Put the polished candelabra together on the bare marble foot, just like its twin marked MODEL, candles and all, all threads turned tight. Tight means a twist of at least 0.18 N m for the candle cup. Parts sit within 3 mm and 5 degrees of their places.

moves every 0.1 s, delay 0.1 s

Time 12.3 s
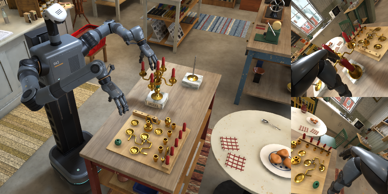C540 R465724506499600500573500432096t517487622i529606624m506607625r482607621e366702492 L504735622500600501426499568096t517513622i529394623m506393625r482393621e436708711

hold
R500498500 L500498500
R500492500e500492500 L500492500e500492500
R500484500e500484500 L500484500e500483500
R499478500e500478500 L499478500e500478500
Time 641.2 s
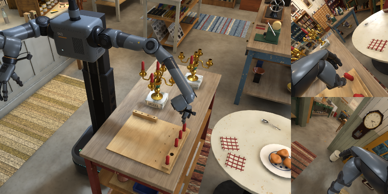C540 R338697502499600501463500407096t517487622i529606623m506607625r482607621e290673589 L561770527501600497453498412038t517480624i526426625m506426624r487460566e511677572

L500524499
L499520500
L500513500500501500500
L500506501
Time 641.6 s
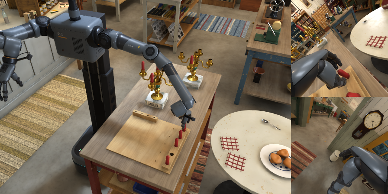C540 R338697502499600501463500407096t517487622i529606623m506607625r482607621e290673589 L561780527501600498453498412038t517480624i526426625m506426624r487460566e510685570

hold
hold
hold
Lt500497500i500503500m500502500
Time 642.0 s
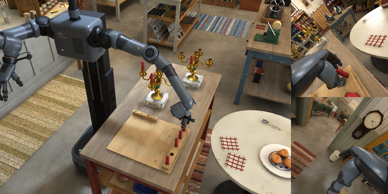C540 R338697502499600501463500407096t517487622i529606623m506607625r482607621e290673589 L561781527501600498452498412038t517480624i526426625m506426624r487460566e510687570

Lt500495500i500505500m500504500
Lm500504500
Lt500496500i500505500m500504500
Lt500496500i500505500m500504500
Lt500496500i500505500m500504500
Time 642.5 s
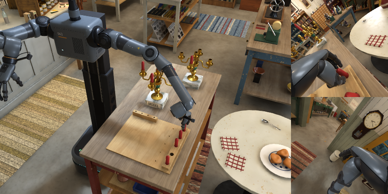C540 R338697502499600501463500407096t517487622i529606623m506607625r482607621e290673589 L561781527501600498452498412029t517476624i526431625m506430624r487460566e510687570

Lt500496500i500505500m500504500
Lt500496500i500505500m500504500
Lt500496500i500505500m500504500
Lt500496500i500505500m500505500
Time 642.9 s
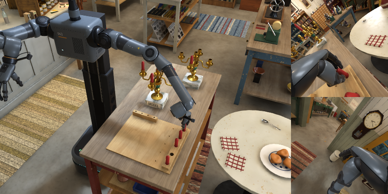C540 R338697502499600501463500407096t517487622i529606623m506607625r482607621e290673589 L561781527501600498452498412019t517471624i525437625m506435624r487460566e510687570

Lt500496500i499505500m500505500
Lt500501500i500501500m500502500
Lt500495498i500502499m500501499
Lt501489497i500504498m500503498r500500497
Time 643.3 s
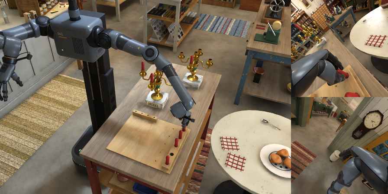C540 R338697502499600501463500407096t517487622i529606623m506607625r482607621e290673589 L561781527501600498452498412013t517470624i525441625m506439625r487460566e510687570

L500499500t501485496i500506498m500504498
L500492500m500505498r500500497
L500483500i499507498m500506498r500500497
L500471501500499500500r500500497
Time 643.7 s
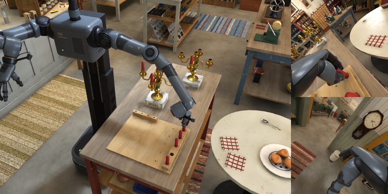C540 R338697502499600501463500407096t517487622i529606623m506607625r482607621e290673589 L561780527501600498452498412011t517467623i525441625m506438624r487460564e510685571

L501460502r500500497
L506450507500499501500r500500497
L511445512500498501500
L517446519500497500500r500499497
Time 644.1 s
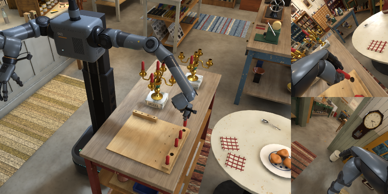C540 R338697502499600501463500407096t517487622i529606623m506607625r482607621e290673589 L562764528501600497453498412011t517467623i525441625m506438625r487460560e512671573

L523450526500496500500
L529457531500496501500
L534463535500496501500m500507497r500499499
L538471540500496500500
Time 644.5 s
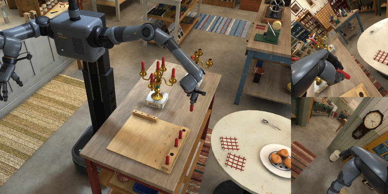C540 R338697502499600501463500407096t517487622i529606623m506607625r482607621e290673589 L572742538501600497457498410011t517467623i525441625m506438625r487459557e508653575

L540477542500496500500
L540481543501496500500
L539482545501496500500
L536482547500497500500
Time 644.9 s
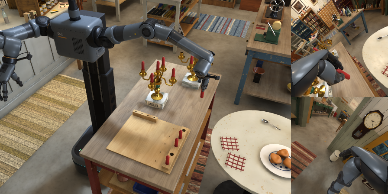C540 R338697502499600501463500407096t517487622i529606623m506607625r482607621e290673589 L590731555501600498463498407011t517467623i525441625m506439624r487458557e508651577

L533481548500497499500
L528480551500496499500
L522481554500496499500
L514481556500496499500
